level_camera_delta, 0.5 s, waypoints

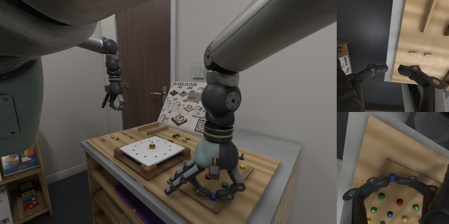R 105 277 325, 0 100 1, -97 -1 25, 12, tips 0 -16 129, 23 103 129, 0 14 131, -23 102 129. L -271 177 826, 0 100 -1, 75 0 -66, 18, tips 0 19 129, 23 -103 129, 0 -17 130, -23 -102 129. Base. Camera 303, 0 22 98, 100 0 0

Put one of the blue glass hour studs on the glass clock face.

R500499500500500500488t500502499i500492506m500495497r500493506 L500500500500500500499t500500500i500500500m500501500r500499499 B500500500
